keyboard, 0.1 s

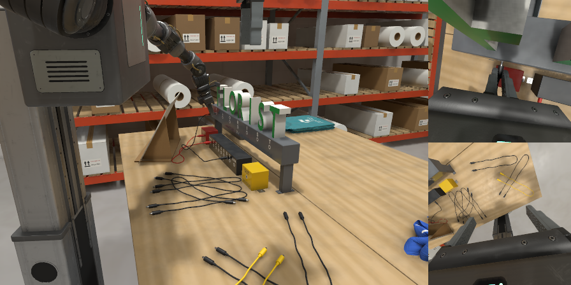R 74 -4 657, 0 100 0, 5 0 -100, 110. L -18 367 1616, 26 90 34, 31 25 -92, 11. Base. Camera 530, 0 32 95, 100 1 0

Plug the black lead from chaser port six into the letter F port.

L> d4 f1 w1 x11 B 0 0 0.1
